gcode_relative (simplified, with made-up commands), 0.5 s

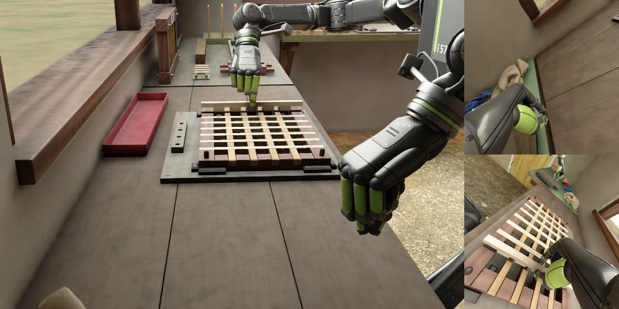R 408 -352 52, 2 2 -100, 23 97 2, 2, tips 16 36 124, 16 60 125, 6 45 62, -10 43 56, -22 42 51. L 444 356 85, -1 -1 -100, -100 -1 1, 0, tips 14 -38 123, 19 -49 125, 6 -44 68, -10 -41 60, -21 -40 55. Base. Camera 706 836 378, -19 -91 -36, -98 20 -1

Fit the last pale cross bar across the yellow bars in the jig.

T1 G91 G1 X-1.2 Y-0.4 Z-15.4 A0.0 B0.0 C0.0 S0.0
T2 G91 G1 X-0.3 Y0.2 Z0.1
